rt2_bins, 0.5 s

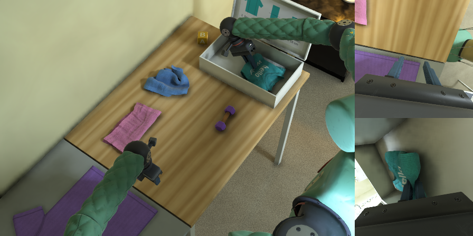R 742 -566 35, -62 -4 -78, 78 5 -63, 8. L 659 179 152, 0 -18 -98, -100 -7 2, 51. Base. Camera 0 697 1670, 41 -41 -81, -75 -66 -4

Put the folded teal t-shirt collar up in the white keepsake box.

0 129 128 127 128 129 128 237 128 128 128 128 128 128 137 128 128 128
